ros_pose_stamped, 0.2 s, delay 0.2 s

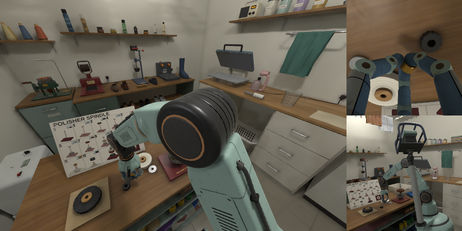R 429 161 56, -1 -1 -100, 70 72 -1, 4, tips 0 -9 146, 8 4 147, -10 6 147. Base. Camera 57 163 613, 72 -44 -54, -52 -85 0
pose: {position: {x: 0.4287, y: 0.1611, z: 0.0564}, orientation: {x: -0.377, y: -0.926, z: 0.005, w: 0.001}}
gripper: {position: 0.0042}
thumb: {thumb_x: 0.0000, thumb_y: -0.0091, thumb_z: 0.1460}
index: {index_x: 0.0082, index_y: 0.0044, index_z: 0.1469}
middle: {middle_x: -0.0102, middle_y: 0.0061, middle_z: 0.1466}
base: {forward: 0.0000, left: 0.0000, turn_left: 0.000}

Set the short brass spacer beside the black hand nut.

pose: {position: {x: 0.4855, y: 0.1876, z: 0.0540}, orientation: {x: -0.117, y: -0.993, z: 0.002, w: 0.003}}
gripper: {position: 0.0000}
thumb: {thumb_x: 0.0000, thumb_y: 0.0007, thumb_z: 0.1412}
index: {index_x: -0.0067, index_y: -0.0034, index_z: 0.1370}
middle: {middle_x: 0.0036, middle_y: -0.0019, middle_z: 0.1377}
base: {forward: 0.0000, left: 0.0001, turn_left: 0.000}
